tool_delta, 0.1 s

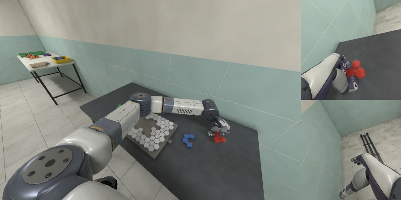R 596 261 -139, 51 64 57, 49 33 -81, 96, tips 15 -12 123, 21 106 124, 4 106 125, -13 107 122, -28 104 102. L 379 503 353, 0 100 1, -100 0 -6, 15, tips 18 -26 107, 18 -66 108, 6 -45 63, -10 -41 56, -22 -41 51. Base. Head 37 35. Camera 550, 0 58 81, 100 0 0

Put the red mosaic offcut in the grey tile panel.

R500499500500500500500 L480544493500501521485t500490496i502511495m500500500r499499499l501501500 B500500500
